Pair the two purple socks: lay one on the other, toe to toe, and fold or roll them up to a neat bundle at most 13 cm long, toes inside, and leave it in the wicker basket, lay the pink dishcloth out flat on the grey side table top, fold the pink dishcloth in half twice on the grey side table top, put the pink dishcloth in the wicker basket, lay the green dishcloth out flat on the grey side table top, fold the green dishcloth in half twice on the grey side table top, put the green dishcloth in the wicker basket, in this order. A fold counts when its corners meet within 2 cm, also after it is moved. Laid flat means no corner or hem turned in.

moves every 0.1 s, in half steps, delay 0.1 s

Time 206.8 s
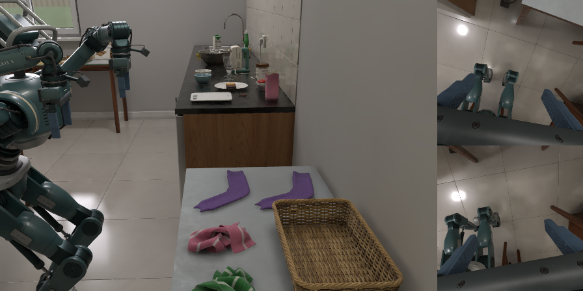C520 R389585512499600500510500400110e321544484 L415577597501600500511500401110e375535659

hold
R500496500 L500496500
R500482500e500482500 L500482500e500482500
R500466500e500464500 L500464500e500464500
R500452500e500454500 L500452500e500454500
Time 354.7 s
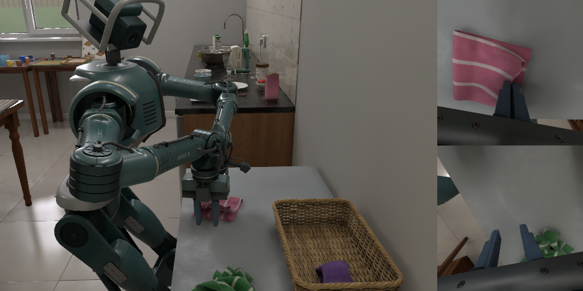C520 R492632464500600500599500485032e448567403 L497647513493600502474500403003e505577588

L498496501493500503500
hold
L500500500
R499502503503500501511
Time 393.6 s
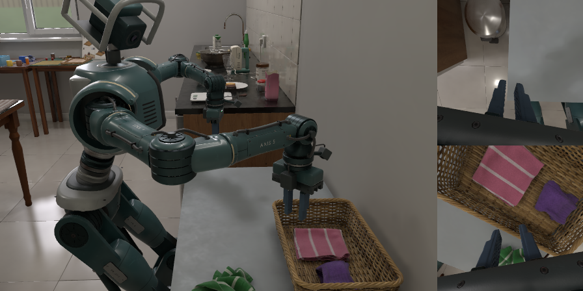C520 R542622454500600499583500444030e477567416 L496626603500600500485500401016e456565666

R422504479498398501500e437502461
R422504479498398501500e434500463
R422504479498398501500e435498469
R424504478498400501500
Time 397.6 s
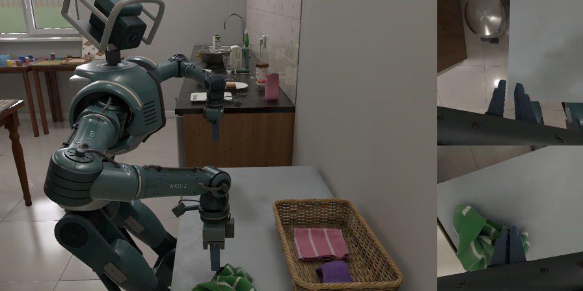C520 R498646439500600494501506600003e439568402 L496626603500600500485500401016e456565666

hold
hold
hold
R498478496500506500500 L503502501500500500515
R498454492499512498500 L504502500500498500500
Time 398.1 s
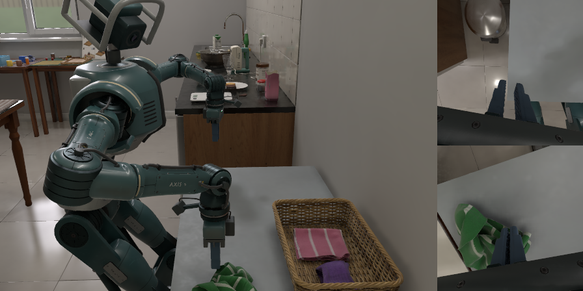C520 R498644439499600494503506600003e438568402 L497626603500600500485500401022e456565666

R500434491499518498500 L506500499
R500422491502522499500 L506500499500498500500
R499404498502526499500 L509500500500498500500
R499392507502528499500 L509502500500496500500
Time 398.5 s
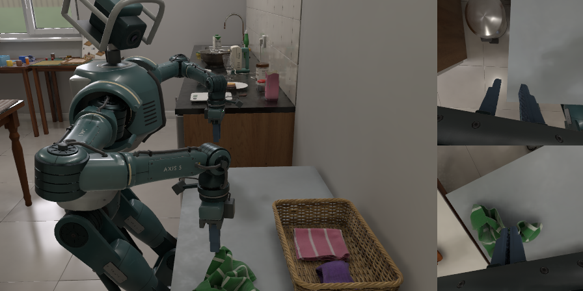C520 R498627437500600494519505598003e434565401 L498626603500600500486500401031e457565666

R502388523502530499500 L511502499500496500500
R503390540502532499500 L512502501500496500500
R505396557502534499500 L512500501500496500500
R505406571502532499500 L511500499500496500500
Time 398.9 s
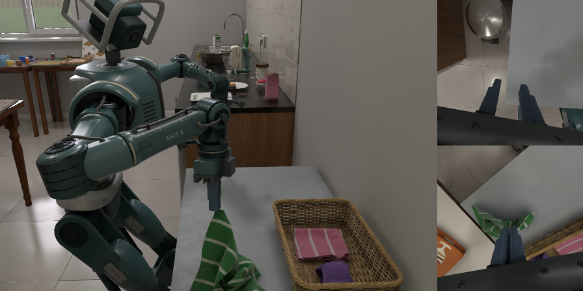C520 R498603445500600495541504591003e441565402 L500626603500600500489500401031e459565665

R507412581502532499500 L511500499500496500500
R507416585503532501500e592460527 L511502499
R507418585503532501500e587442534 L512502501500496500500
R506418588502532499500e585436544 L512502501
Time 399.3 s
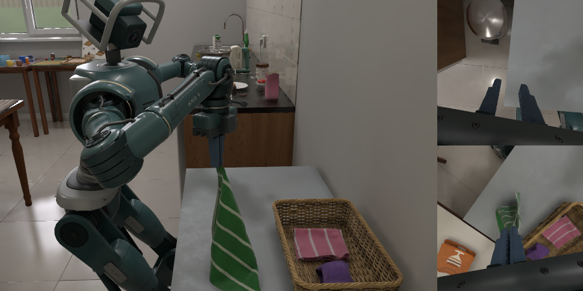C520 R500584463500600496562503579003e460557407 L503626603500600500492500400031e460564664

R506428592503532501500e573424552 L511500499500496500500
R509432600503534501500e558404557 L511498499
R509442604502534499500e553410566 L512500501499496498500
R507454609502532499500e556428573 L512502501499496498500
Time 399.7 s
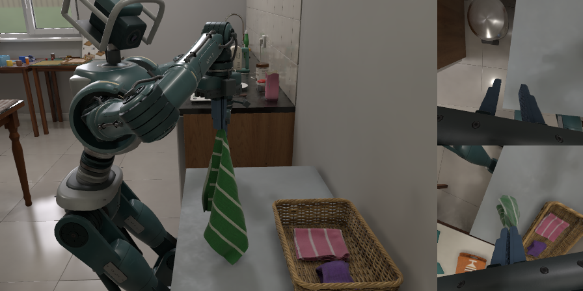C520 R501570484500600497579502561003e474539420 L505626603500600500495500400031e462565664

R509468613502532499500e555442580 L511502499500496500500
R509478617504532498500e552448588 L511502499500496500500
R509486617504532498500e545454591 L511500499500496500500
R510490619502532499500e541456598 L511500499500496500500
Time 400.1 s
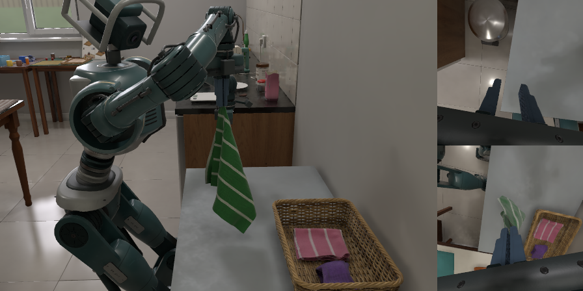C520 R503564509500600498591501541003e485527439 L508627603500600500498500400031e463565663

R509492617503532501500e533462599 L511500499
R509492617504532500500e526468603 L512502501500498500500
R509492608504530498500e516474596 L509502500500496500500
R507494596502526499500e511480590 L509500500
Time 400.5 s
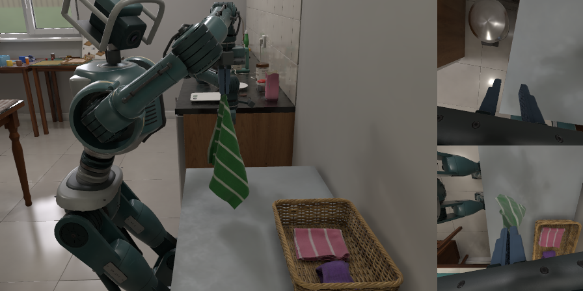C520 R505562533500600499598500519003e491520461 L510627603500600500500500400031e464565662

R507494581502522499500e507486576 L506500499500498500500
R506496565503518501500e502492561 L506500499500498500500
R504496551503514501500 L504500500
R504498536502510499500 L504500500500498500500
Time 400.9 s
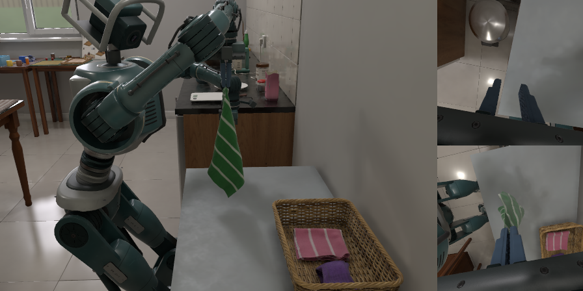C520 R506562548499600500600501505003e492518476 L511627603500600500501500400031e465565662

R502498519
hold
hold
hold
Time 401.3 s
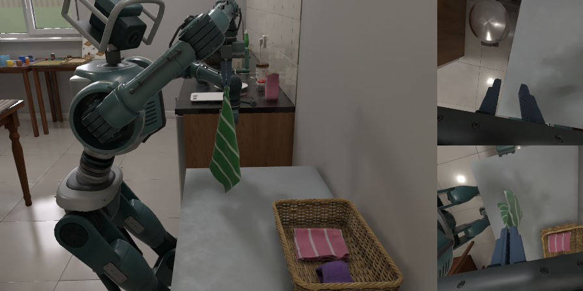C520 R507561551500600500600500502003e492518478 L512627603500600500502500400031e465565662

hold
hold
hold
hold
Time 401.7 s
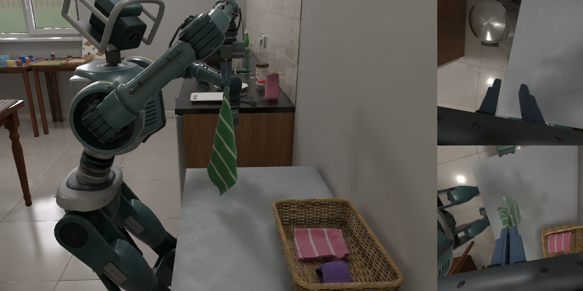C520 R507561551500600500600500503003e492518478 L512627603500600500502500400031e465565662

hold
hold
hold
hold
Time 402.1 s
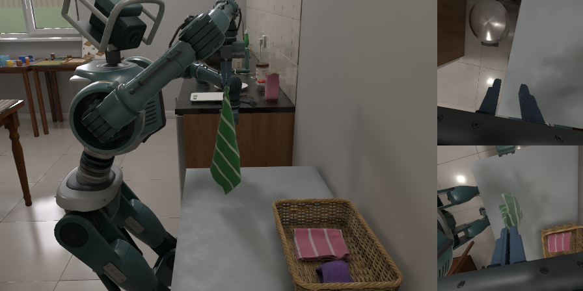C520 R507561551500600500600500503003e492518478 L512627603500600500502500400031e465565662

hold
hold
hold
hold
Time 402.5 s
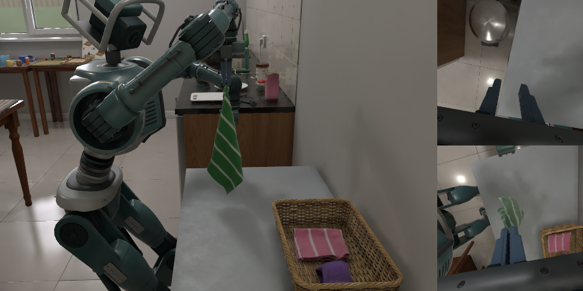C520 R507561551500600500600500503003e492518478 L512627603500600500502500400031e465565662

hold
hold
hold
hold
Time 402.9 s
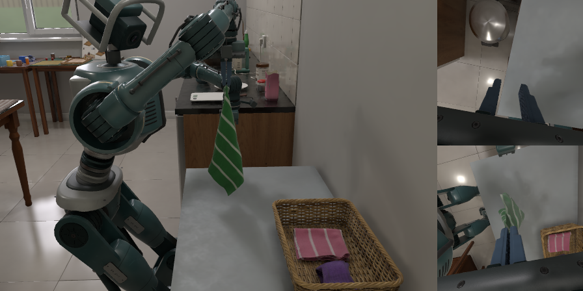C520 R507561551500600500600500503003e492518478 L512627603500600500502500400031e465565662

hold
hold
hold
hold
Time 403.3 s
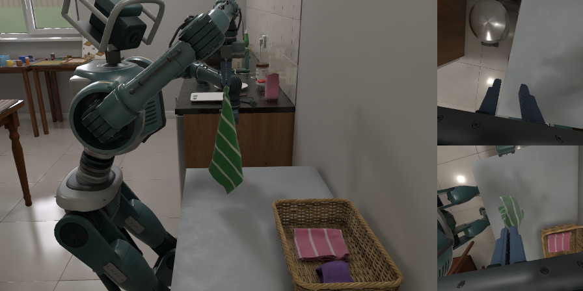C520 R507561551500600500600500503003e492518478 L512627603500600500502500400031e465565662

hold
hold
hold
hold
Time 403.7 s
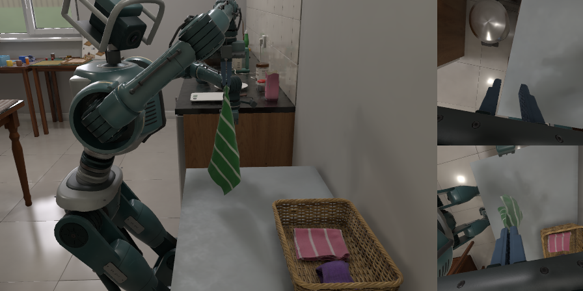C520 R507561551500600500600500503003e492518478 L512627603500600500502500400031e465565662

hold
hold
hold
hold
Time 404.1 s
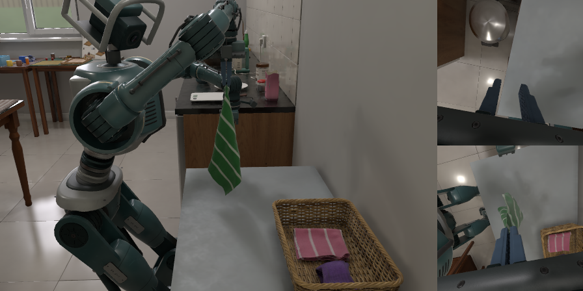C520 R507561551500600500600500503003e492518478 L512627603500600500502500400031e465565662

hold
hold
hold
hold
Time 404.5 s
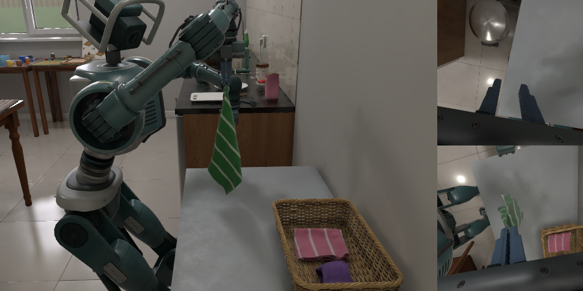C520 R507561551500600500600500503003e492518478 L512627603500600500502500400031e465565662

hold
hold
hold
hold
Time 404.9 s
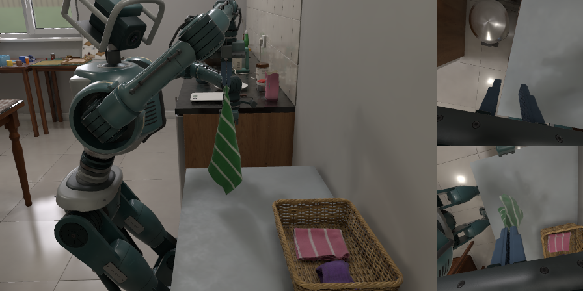C520 R507561551500600500600500503003e492518478 L512627603500600500502500400031e465565662

hold
hold
hold
hold
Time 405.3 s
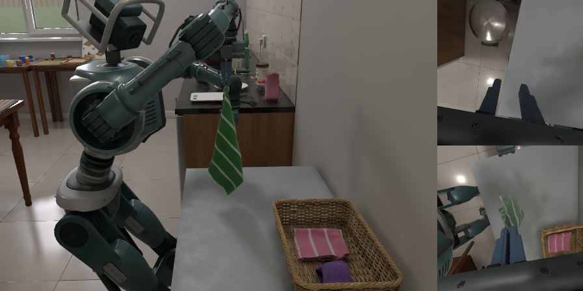C520 R507561551500600500600500503003e492518478 L512627603500600500502500400031e465565662

hold
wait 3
R501510479 L498502477e514492493
R502522457 L498506448
R502530439 L498508426500500500500
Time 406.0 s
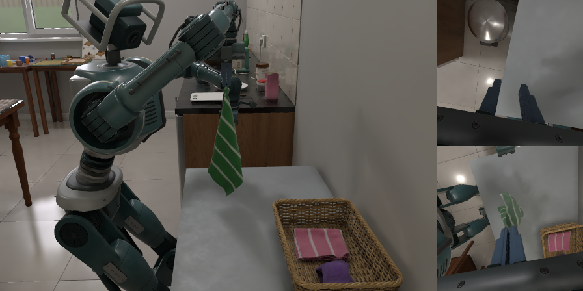C520 R507563546500600500600500503003e492519473 L511627598500600500502500400031e469564660

R503534432 L496510416
R504534428e495516427 L494508412
R504532423e489516425 L495508410
R503528421e488518426 L497510409497500499500
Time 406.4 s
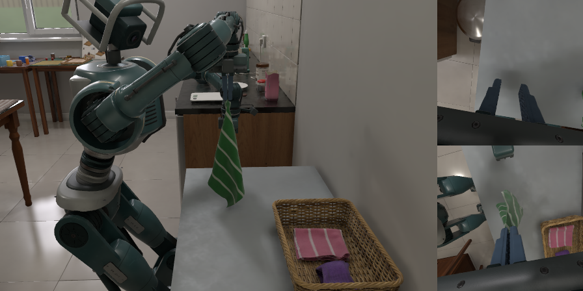C520 R507571531500600501600500503003e492522457 L511629579500600500502500400031e483565648

R503526421e484522428 L497510409
R503522421 L495510410
R502520420 L494510408
R502518420 L495508410498500501500e545504421
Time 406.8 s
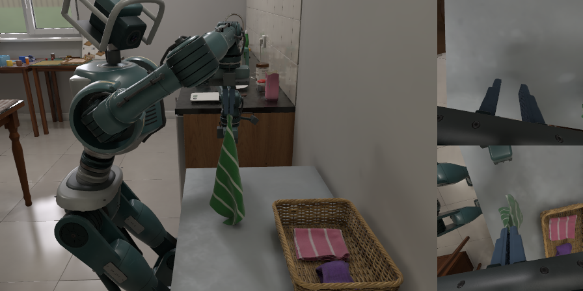C520 R508576514500600501600500503003e488528441 L510632559500600499502499400031e496567633

R502520420 L496508411e538502420
R503526421 L497508409
R502532424 L497510409
R502540428 L496510411
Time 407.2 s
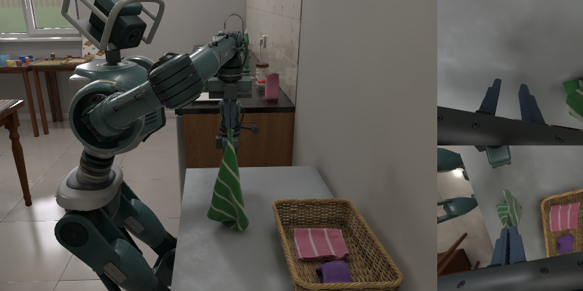C520 R508582497499600501600501503003e481535427 L509634540500600499502499400031e503568614

R503544432e461536450 L496508411
R503550435e459532455 L495508410
R502554437499500498500e460538457 L497510409497500499500
R501554442 L497510409
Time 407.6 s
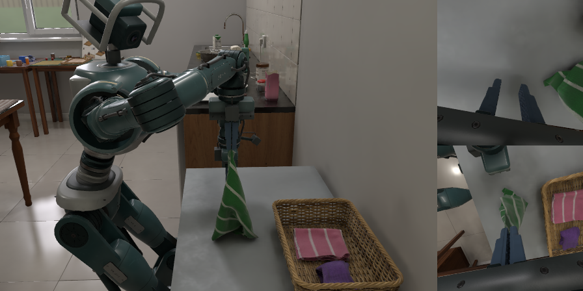C520 R509591484499600501600501503003e474541419 L508635522500600499502499400031e506570600

R501554442 L497510413e495508414
R502548448 L496508425e492504426
R500538458 L495506438e491502443
R501520478 L499504465
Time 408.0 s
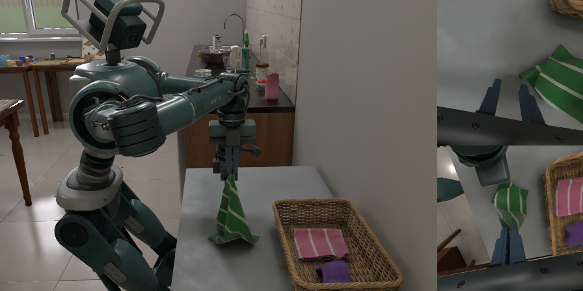C520 R509602472500600501600500503003e465551411 L507637503500600498502498400031e505572579

L501500488498500501500
hold
R501500502
hold
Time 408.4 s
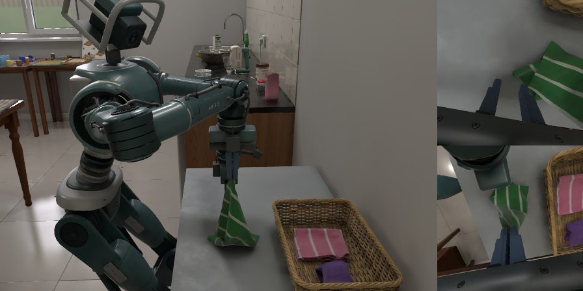C520 R509603471500600501600500503003e464552410 L508637502500600497502497400031e504573578

hold
hold
hold
hold
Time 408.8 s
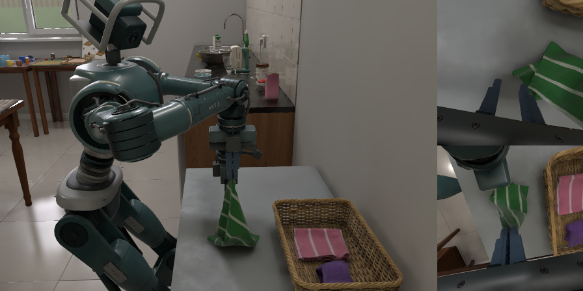C520 R509603471500600500600500503003e464552410 L508637502500600497502497400031e504573578

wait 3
R501486517 L498500519500502500500
R502472537 L495500540500504500500
R500458557 L492498559500504500500
R501450568 L490498569502504499500
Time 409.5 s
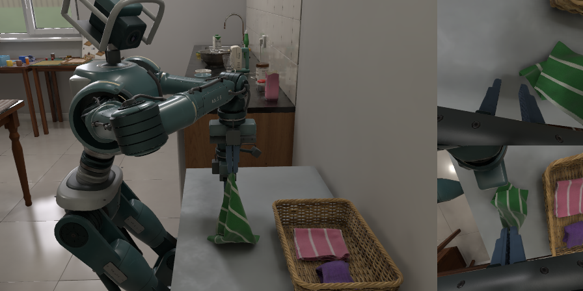C520 R509598478500600500600500503003e469548414 L507637509500600497500497400031e505572585

R502442574 L488498578502506499500
R502436581e550446558 L488498587502506499500e501488581
R503434582e545444563 L487496590500506500500e497486583
R504432580e540446565 L488496587501506502500
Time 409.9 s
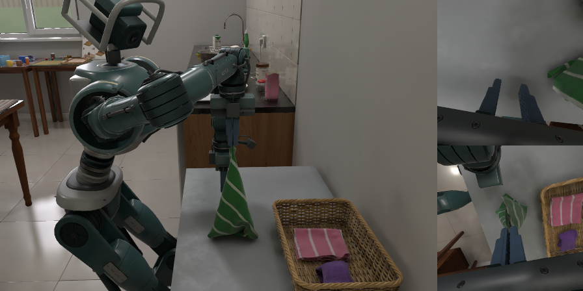C520 R510585495500600500600500503003e480537426 L504637527501600498496498400031e506570603

R506430574e533450566 L487498586503508501500
R508430574e529452570 L488500587503508501500
R511434579e527456576 L488498587502506499500
R515440584e526460583 L488498587502506499500
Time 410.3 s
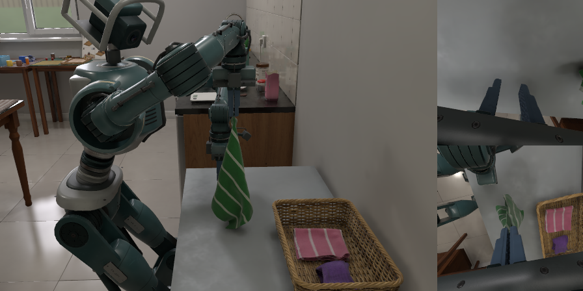C520 R511572509500600500600500503003e485529437 L501636544500600499491499400031e503569616

R519450584e525468586 L487498586503506501500
R523458582e523474586 L487498581503506501500
R523468573500500500500e517480578 L488498570
R521476563e512486567 L491498557500504500500
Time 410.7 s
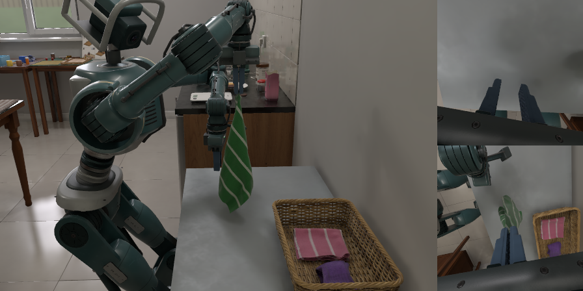C520 R516561527500600500600500503003e490522455 L499636562501600499487500401031e495567634

R515484546 L494500545
R510490531 L497500530501502502500
R505496515 L498500514
R503498505
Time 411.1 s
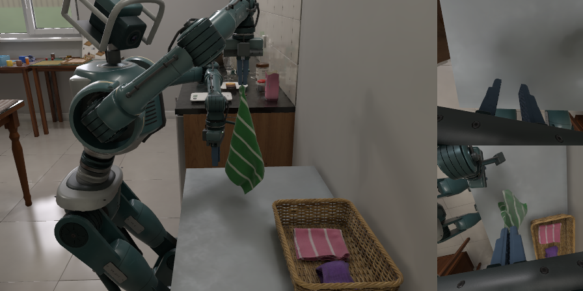C520 R518558536500600500600500503003e492519468 L497636570500600499485499401031e488567644

hold
hold
hold
hold
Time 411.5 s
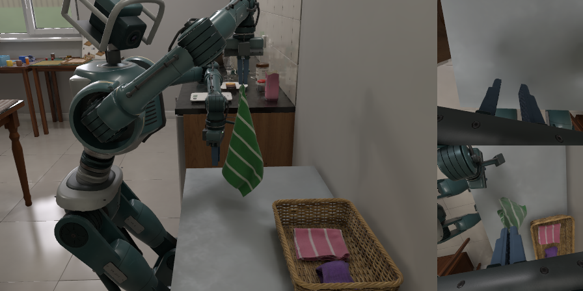C520 R519558536500600500600500503003e492519468 L497636570500600500485500401031e488567644

hold
hold
hold
hold
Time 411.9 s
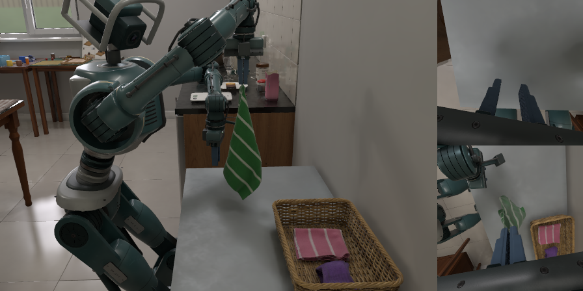C520 R519558536500600500600500503003e492519468 L497636570500600500485500401031e488567644

hold
hold
hold
hold
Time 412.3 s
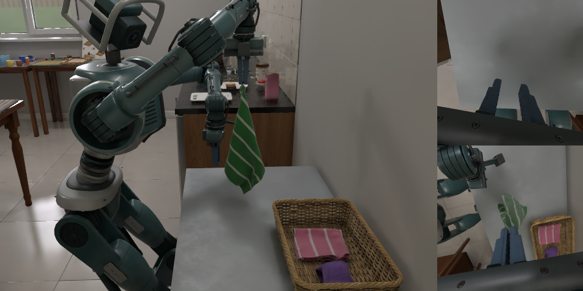C520 R519558536500600500600500503003e492519468 L497636570500600500485500401031e488567644

hold
hold
hold
hold
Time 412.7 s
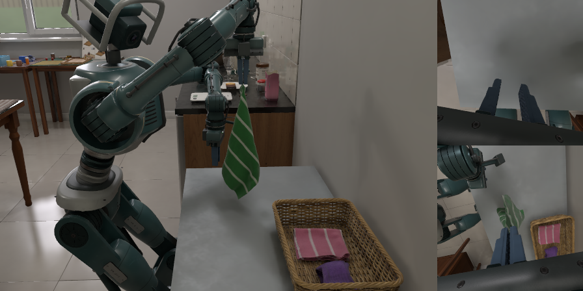C520 R519558536500600500600500503003e492519468 L497636570500600500485500401031e488567644

hold
hold
hold
hold
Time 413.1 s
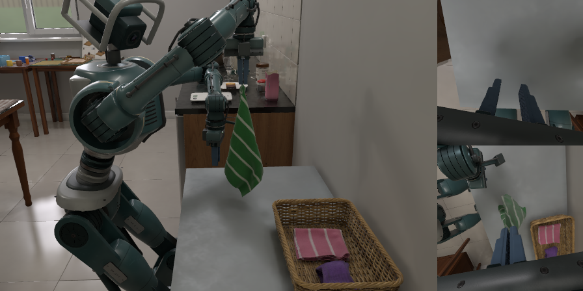C520 R519558536500600500600500503003e492519468 L497636570500600500485500401031e488567644

hold
hold
hold
hold
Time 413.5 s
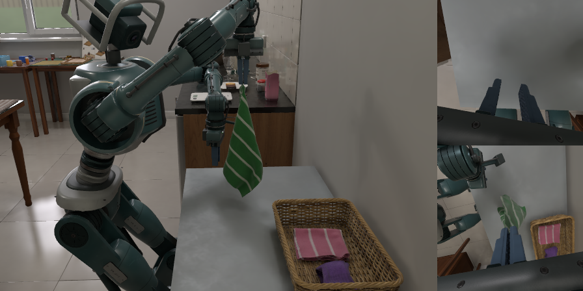C520 R519558536500600500600500503003e492519468 L497636570500600500485500401031e488567644

hold
hold
hold
hold
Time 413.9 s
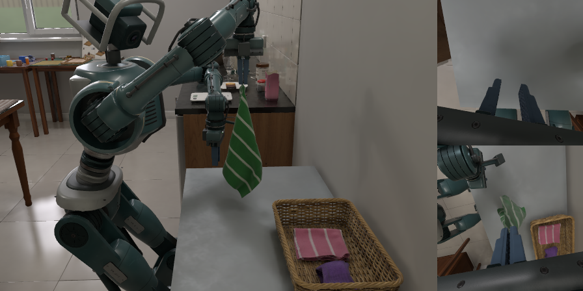C520 R519558536500600500600500503003e492519468 L497636570500600500485500401031e488567644

hold
hold
hold
hold
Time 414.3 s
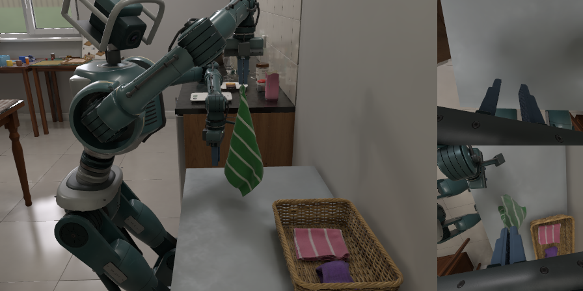C520 R519558536500600500600500503003e492519468 L497636570500600500485500401031e488567644

hold
hold
hold
hold
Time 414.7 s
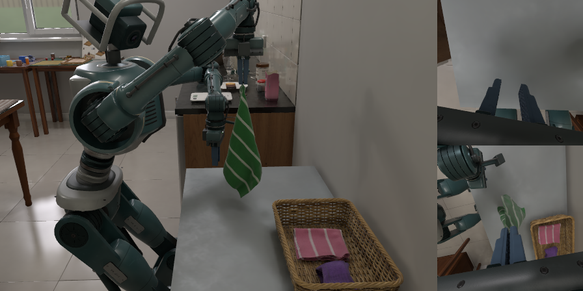C520 R519558536500600500600500503003e492519468 L497636570500600500485500401031e488567644

hold
R499502503500498500500 L501500502
R497508512500486500500 L502498514
R495514527500470500500 L506498528
R492516535500462500500 L508498536500498500500
